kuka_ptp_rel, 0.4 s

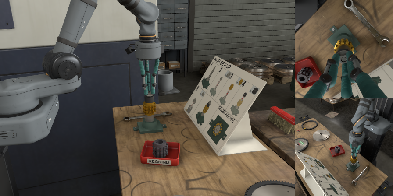R joints -23 -2 20 108 -16 61 6, 508 203 175, 0 0 -100, -5 100 0, 18. Torso joints 790. Base. Camera 352 -817 538, 13 92 -36, 99 -15 -2

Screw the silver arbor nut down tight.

PTP_REL {A1 -6.81, A2 10.02, A3 0.25, A4 -0.36, A5 0.04, A6 0.13, A7 46.75}
GRIP(7.7)
